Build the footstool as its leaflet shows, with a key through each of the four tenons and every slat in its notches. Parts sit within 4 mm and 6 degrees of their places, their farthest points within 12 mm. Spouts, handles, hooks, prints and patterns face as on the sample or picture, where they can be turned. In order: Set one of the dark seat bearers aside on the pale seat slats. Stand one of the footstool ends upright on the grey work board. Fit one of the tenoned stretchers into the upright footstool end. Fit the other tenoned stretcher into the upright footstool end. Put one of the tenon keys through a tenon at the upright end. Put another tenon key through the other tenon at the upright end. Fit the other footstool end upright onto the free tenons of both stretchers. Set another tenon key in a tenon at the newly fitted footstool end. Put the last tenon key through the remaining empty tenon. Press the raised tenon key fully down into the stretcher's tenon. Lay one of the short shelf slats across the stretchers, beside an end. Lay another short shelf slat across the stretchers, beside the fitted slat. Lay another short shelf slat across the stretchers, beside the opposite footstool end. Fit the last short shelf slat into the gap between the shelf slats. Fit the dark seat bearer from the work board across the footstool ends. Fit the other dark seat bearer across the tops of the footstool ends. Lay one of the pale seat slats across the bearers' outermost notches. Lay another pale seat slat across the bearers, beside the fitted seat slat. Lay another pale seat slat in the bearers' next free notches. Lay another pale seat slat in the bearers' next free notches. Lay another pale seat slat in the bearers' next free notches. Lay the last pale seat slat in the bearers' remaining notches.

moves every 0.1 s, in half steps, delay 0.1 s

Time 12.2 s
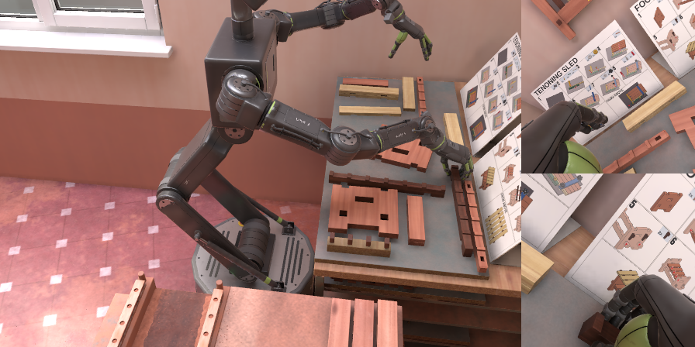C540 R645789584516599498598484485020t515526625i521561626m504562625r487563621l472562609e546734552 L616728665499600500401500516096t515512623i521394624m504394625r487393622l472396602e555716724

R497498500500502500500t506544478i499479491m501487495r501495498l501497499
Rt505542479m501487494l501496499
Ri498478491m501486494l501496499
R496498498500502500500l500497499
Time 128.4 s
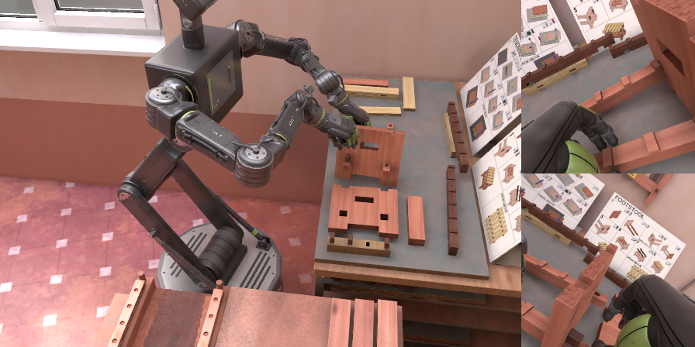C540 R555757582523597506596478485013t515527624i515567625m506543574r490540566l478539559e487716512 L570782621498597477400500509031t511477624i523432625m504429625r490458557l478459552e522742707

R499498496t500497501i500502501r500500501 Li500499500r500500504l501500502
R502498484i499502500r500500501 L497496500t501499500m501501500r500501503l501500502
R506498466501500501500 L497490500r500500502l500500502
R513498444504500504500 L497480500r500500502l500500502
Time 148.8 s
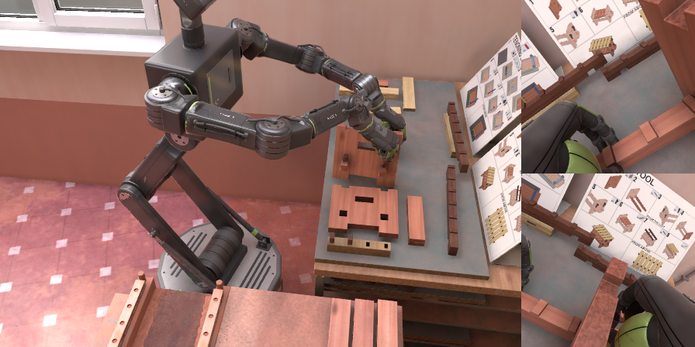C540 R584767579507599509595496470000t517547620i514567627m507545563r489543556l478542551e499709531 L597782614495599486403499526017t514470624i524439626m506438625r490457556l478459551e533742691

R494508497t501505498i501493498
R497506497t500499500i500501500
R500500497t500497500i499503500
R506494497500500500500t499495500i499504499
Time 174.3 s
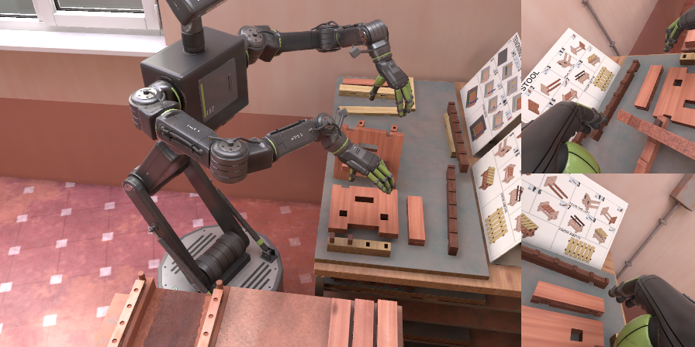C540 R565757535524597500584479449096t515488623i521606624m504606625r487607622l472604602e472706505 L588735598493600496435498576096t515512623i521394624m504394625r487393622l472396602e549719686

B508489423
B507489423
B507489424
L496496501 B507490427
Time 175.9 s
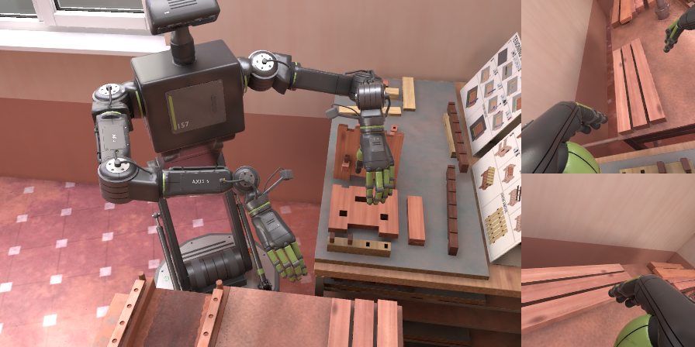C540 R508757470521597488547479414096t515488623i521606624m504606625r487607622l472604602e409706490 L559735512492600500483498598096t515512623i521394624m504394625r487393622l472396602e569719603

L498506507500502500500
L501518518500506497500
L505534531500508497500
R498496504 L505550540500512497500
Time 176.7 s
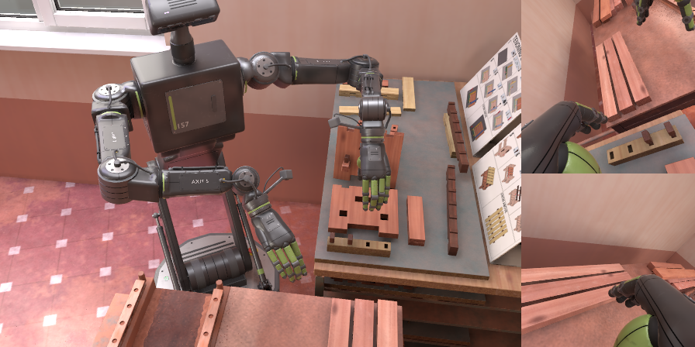C540 R507757470521597488547479414096t515488623i521606624m504606625r487607622l472604602e409706490 L561753524496600501497499600096t515512623i521394624m504394625r487393622l472396602e569715621

L506578547500516497500
L506576544500516497500
L506570541500514497500
L505560537500510497500
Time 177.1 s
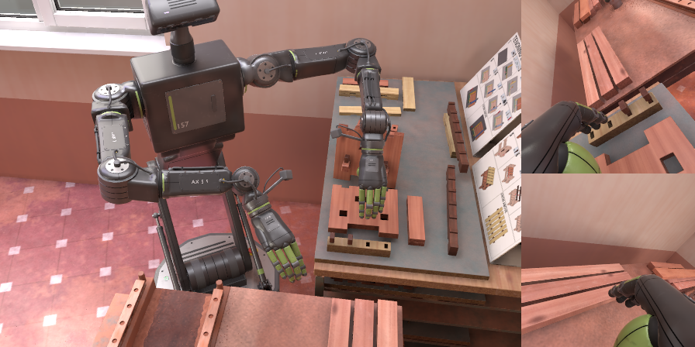C540 R507757469521597488547479414096t515488623i521606624m504606625r487607622l472604602e409706490 L564770534499600502510498600096t515512623i521394624m504394625r487393622l472396602e567707630

L504544527499508499500
L502526517499506499500
L500510508
hold
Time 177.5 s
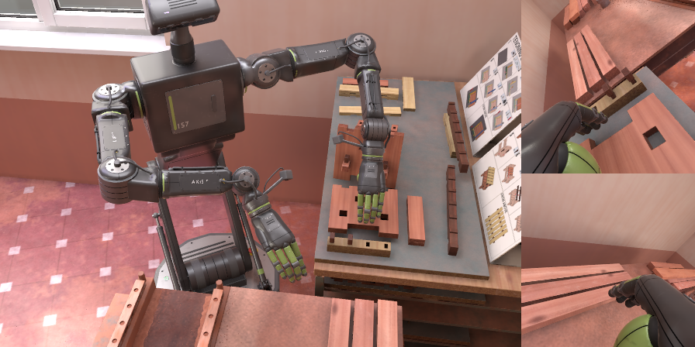C540 R507757469521597488547479414096t515488623i521606624m504606625r487607622l472604602e409706490 L565779539501600501515499599096t515512623i521394624m504394625r487393622l472396602e567704632

hold
hold
L497498500
hold
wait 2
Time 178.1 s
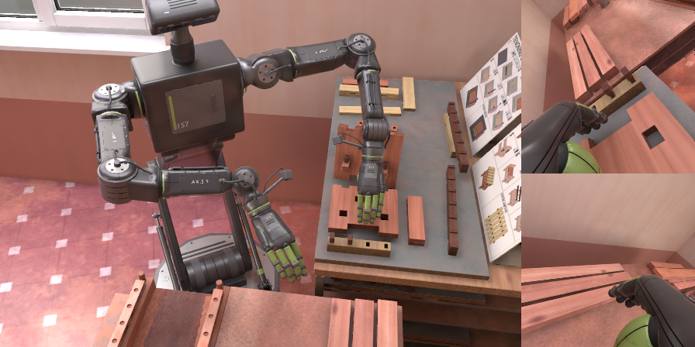C540 R507757469521597488547479414096t515488623i521606624m504606625r487607622l472604602e409706490 L565779539501600501515499599096t515512623i521394624m504394625r487393622l472396602e567704632

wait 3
L496504501
L494512503
L493522504
L493528504499502499500
L493528501
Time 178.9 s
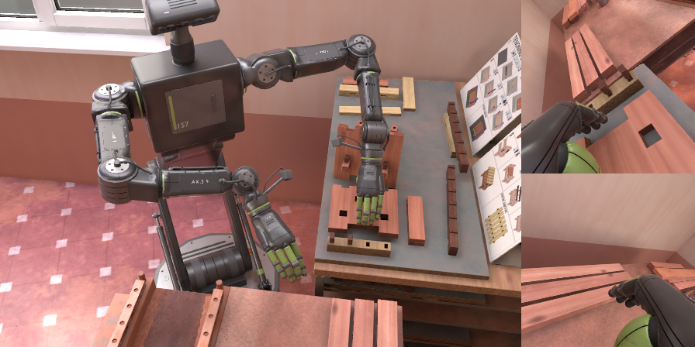C540 R507757469521597488547479414096t515488623i521606624m504606625r487607622l472604602e409706490 L564782539501600501515498599096t515512623i521394624m504394625r487393622l472396602e567705632

L496524501
L497516500
L497510500
hold
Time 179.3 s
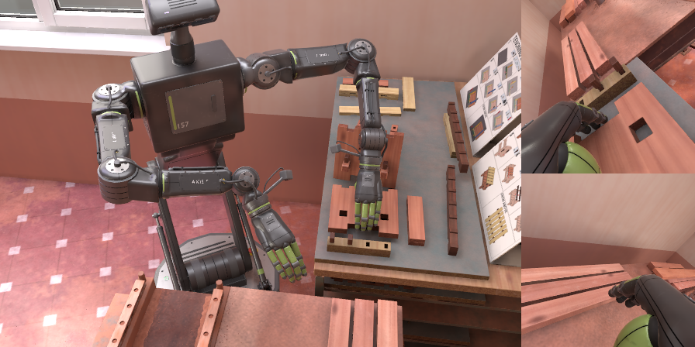C540 R507757469521597488547479414096t515488623i521606624m504606625r487607622l472604602e409706490 L564788539501600501516499599096t515512623i521394624m504394625r487393622l472396602e567708631

hold
hold
Lt500497502i500502501m500502500r500502500l500501501
Lt500488502i500505501m500505500r500505500l500503502
L499498501t500489501i500504501r500505500l500504502
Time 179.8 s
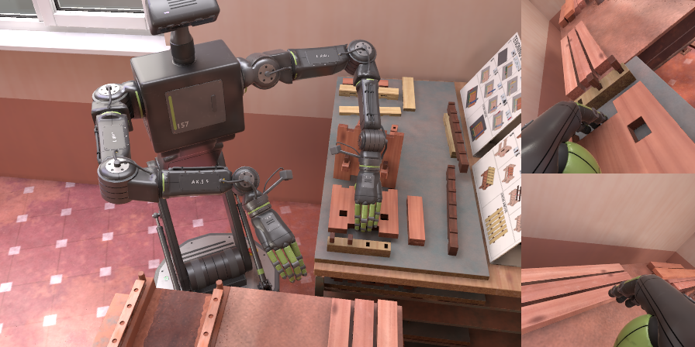C540 R507757469521597488547479414096t515488623i521606624m504606625r487607622l472604602e409706490 L564789539501600501516499599096t515511623i521395624m504395625r487394622l472396602e567709631

Lt500497501i500504501m500505500r500505500l500504502
Lt500495501m500501500l500504502
Lt501477503i500513503m500505501
Lt502458500i500521503m500509501r500504501
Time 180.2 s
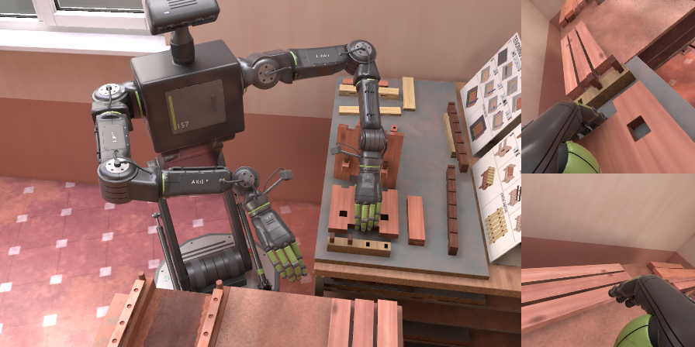C540 R507757469521597488547479414096t515488623i521606624m504606625r487607622l472604602e409706490 L564789539501600501516499599095t515508624i521398625m504399625r487399621l472401605e567709631

Lt502450496i499526503m500513500r500506501
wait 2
L497494500i500527503
L497488500t501453496r501507501
L497478500
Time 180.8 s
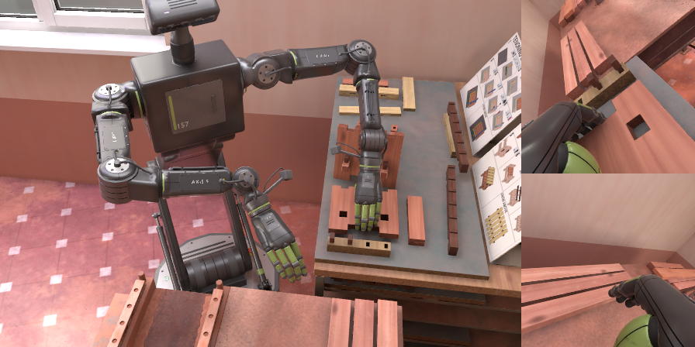C540 R507757469521597488547479414096t515488623i521606624m504606625r487607622l472604602e409706490 L564789540501600501516499599091t516504624i521398625m504399625r487399621l472403606e567709631

L497464500
L496448501
L499432501501498499500
L499420501504494499500
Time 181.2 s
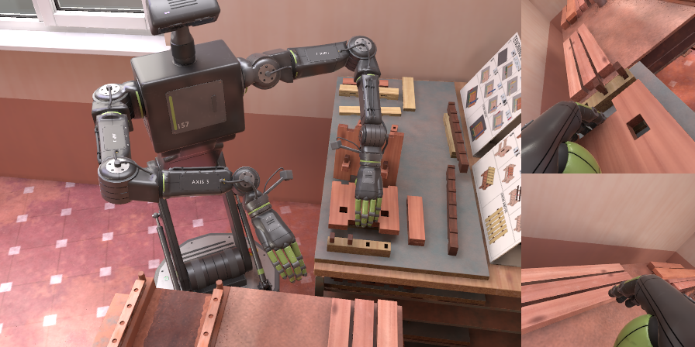C540 R507757469521597488547479414096t515488623i521606624m504606625r487607622l472604602e409706490 L564783539501600501516499599091t516504624i521398625m504399625r488399621l472403606e567705632

L499414499507492499500
L500420497510486499500
L503430497513480499500t499453496
L504442496518476499500
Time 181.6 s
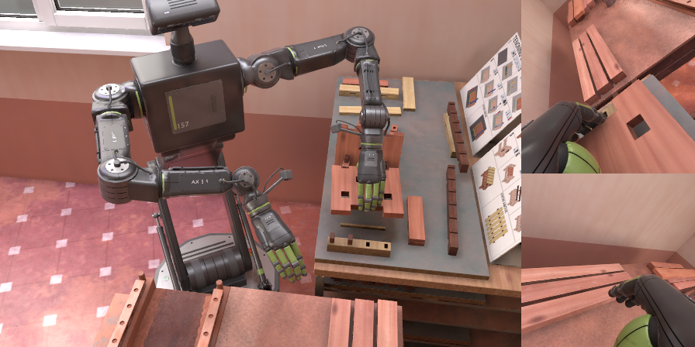C540 R507757469521597488547479414096t515488623i521606624m504606625r487607622l472604602e409706490 L564766539501600505509495599091t516504624i521398625m504399625r488399621l472403606e566699634

L504450493521474499500
L506454494520472500500
L506456494520470500500
L504456496520470500500
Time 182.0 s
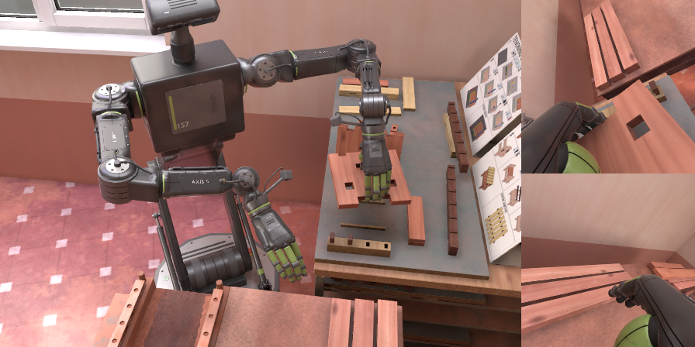C540 R507757469521597488547479414096t515488623i521606624m504606625r487607622l472604602e409706490 L566756538498598519490481598091t515504624i521398625m504398625r488398621l472403606e568708629

L504456496521472502500
L504454496521472505500
L506456494520472506500
L507456496520472506500e503506439
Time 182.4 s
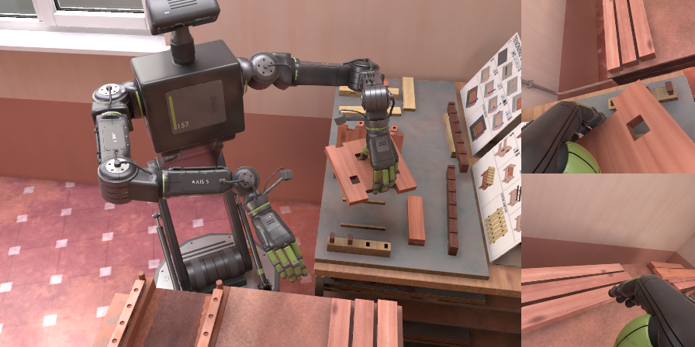C540 R507757469521597488547479414096t515488623i521606624m504606625r487607622l472604602e409706490 L567747538490594531469467589091t514504624i521398625m504398625r488398621l472403606e569718616

L506456497520472506500e503494445
L506456497518472507500e502484451
L504458496518472510500e502476456
L504456496517472512500e504458466
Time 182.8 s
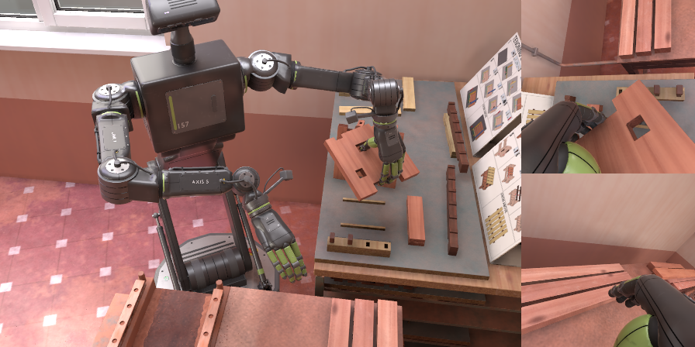C540 R507757469521597488547479414096t515488623i521606624m504606625r487607622l472604602e409706490 L568738537477589540453454575091t514504624i521398625m504398625r488398621l472403606e570717604

L506456497517472512500e505440479
L507456499517472512500t502454496i499527503m500514500r500508502e505430487
Re506500500 L507456499514472512500e500432489
Re506500500 L507458499511474512500e497440489
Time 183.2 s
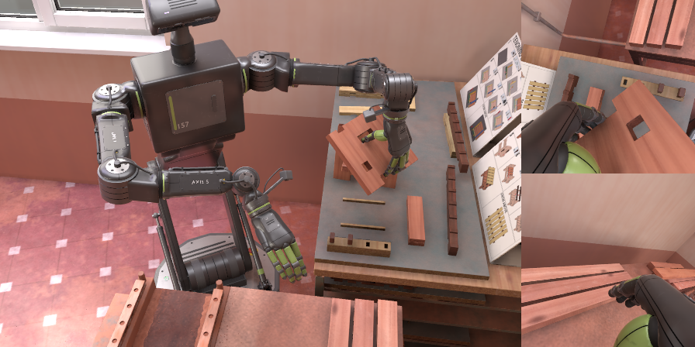C540 R507757469521597488547479414096t515488623i521606624m504606625r487607622l472604602e409705490 L569730537459580544444440557091t514504624i521398625m504398625r488398621l472403606e570705599

L506464500510476510500e496450487
L503470500507484507500e495462491
L500478500504490504500e496478493
Le499492490
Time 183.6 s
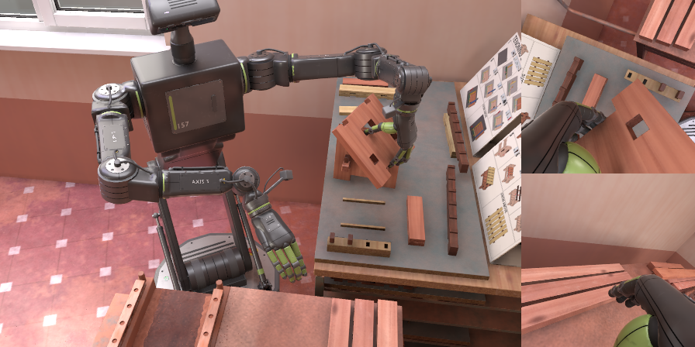C540 R508757469521597488547479414096t515488623i521606624m504606625r487607622l472604602e409705490 L571723536446573541441432543091t515503624i521397625m504398625r487398622l472403606e570694598

hold
L497496500501500501500
hold
hold
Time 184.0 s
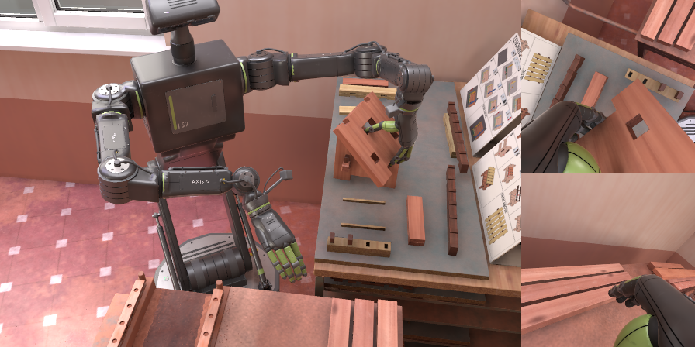C540 R507757469521597488547479414096t515488623i521606624m504606625r487607622l472604602e409705490 L571722536444572541441431541091t515503624i521397625m504398625r487398622l472403606e570693598

hold
hold
L494494503
hold
hold
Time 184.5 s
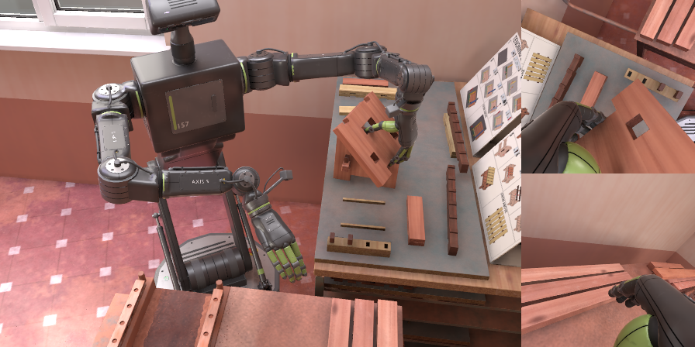C540 R507757469521597488547479414096t515488623i521606624m504606625r487607622l472604602e409705490 L570722536444572541441431541091t515503624i521397625m504398625r487398622l472403606e570693597

hold
B500501503
B500502510
B500504522
B501507534
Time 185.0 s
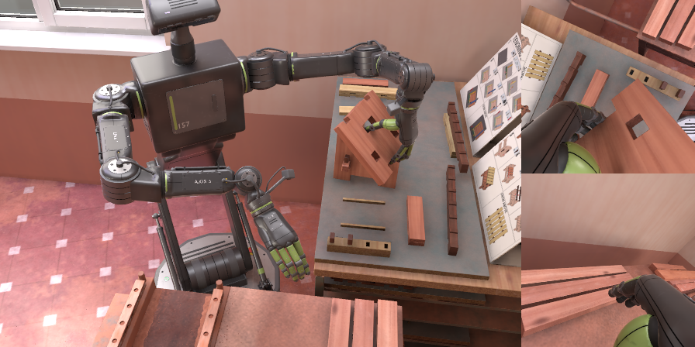C540 R510757471521597488548479415096t515488623i521606624m504606625r487607622l472604602e410705490 L572721539443572540440431539091t515503624i521397625m504398625r487398622l472403606e570693599

B501509544
B501511553
B501513562
B501514568
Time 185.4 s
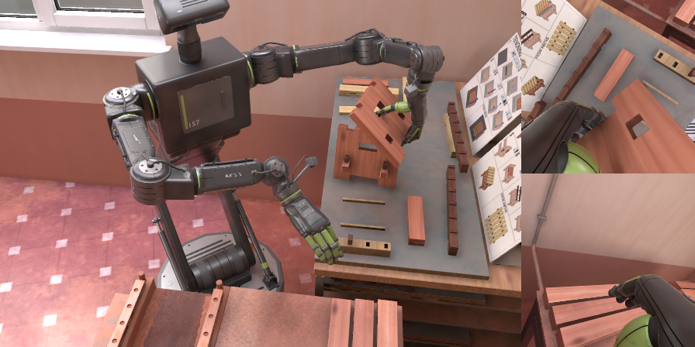C540 R532757484522597491560479423096t515488623i521606624m504606625r487607622l472604602e428705489 L583722560438572531435430530091t515503624i521397625m504398625r487398622l472403606e572693617

B500515573
B500516576
B500516578
B501515578
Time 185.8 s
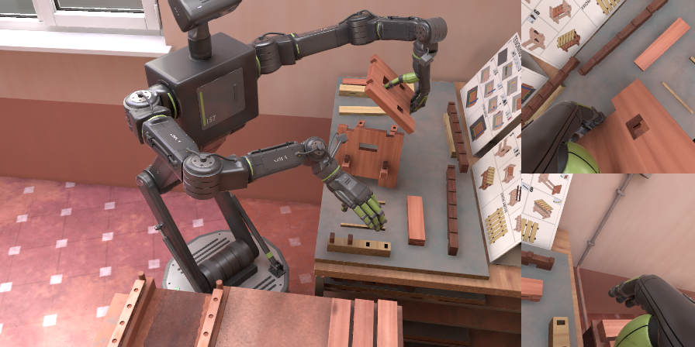C540 R561757511524597496576479438096t515488623i521606624m504606625r487607622l472604602e457705492 L594722597432572517430431515091t515503624i521397625m504398625r487398622l472403606e570693649

B501515575
B501515571
B500514566
Li500528503m500516500r500507501 B500512559
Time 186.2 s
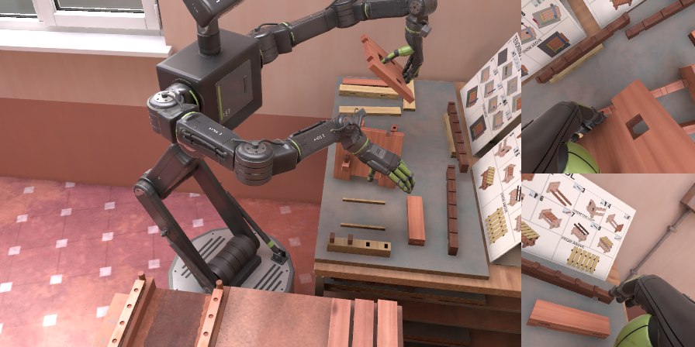C540 R583757543524597502588479457096t515488623i521606624m504606625r487607622l472604602e487705501 L596722634430572501428430499091t515503624i521397625m504398625r487398622l472403606e561693680

B501510551
B501508541
B500506530
B500504518
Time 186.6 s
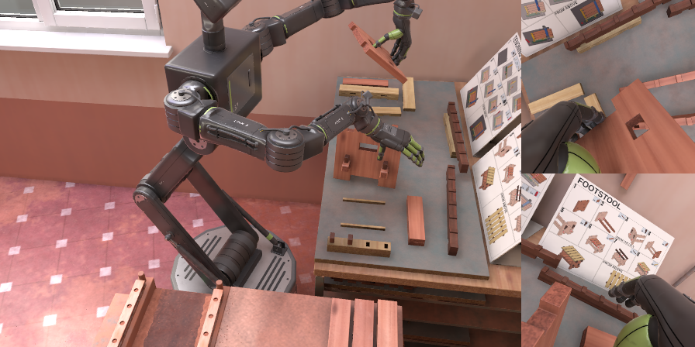C540 R593757566523597505593479470096t515488623i521606624m504606625r487607622l472604602e506705512 L593722658431572491429431489090t515503624i521397625m504398625r487397622l472403606e550693701

Lt501456497m500516501r501508501 B500501507
hold
hold
hold
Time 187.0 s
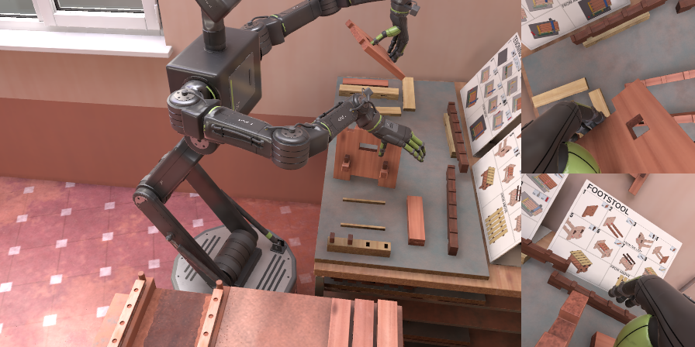C540 R594757569523597506594479472096t515488623i521606624m504606625r487607622l472604602e509705515 L592721661431572489429431487091t515503624i521397625m504398625r488398622l472403606e548693704

hold
hold
hold
hold
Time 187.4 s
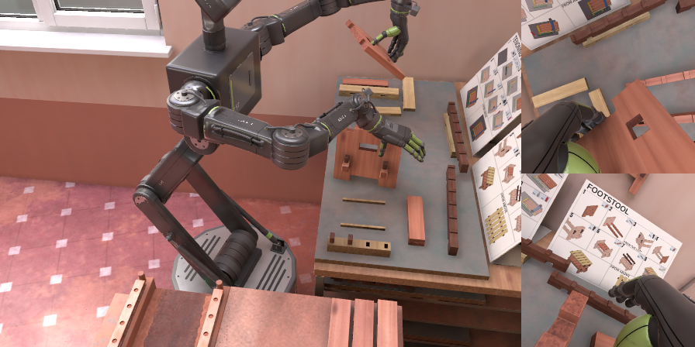C540 R594757570523597506594479472096t515488623i521606624m504606625r487607622l472604602e509705515 L592722661431572489429431487091t515503624i521397625m505398625r488398622l472403606e548693704

hold
R497492500500502503500 L499498499500496503500
R497484500501506507500 L503506500500492506500
R494476500504514513500 L504518502498486510500e500500497
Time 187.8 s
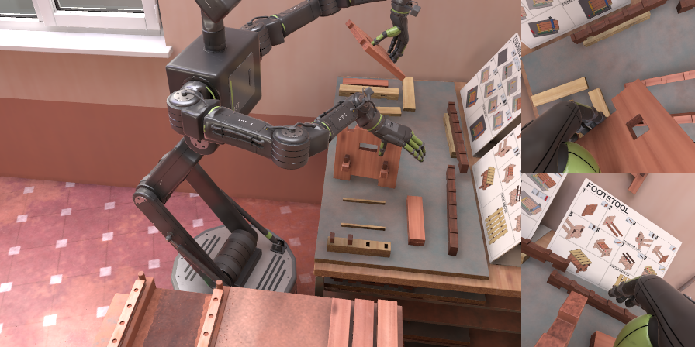C540 R594756570522597506594481471096t515488623i521606624m504606625r487607622l472604602e509705515 L592722661431571488430430486091t515503624i521397625m505398625r488398622l472403606e548693704

R492468500505520517500 L504528502497480514500e499500499
R489464503508522523500 L504534504495476515500e503506497
R487460501509524524500 L504540504494472517500
R484464501512524524500 L501542504493470518500
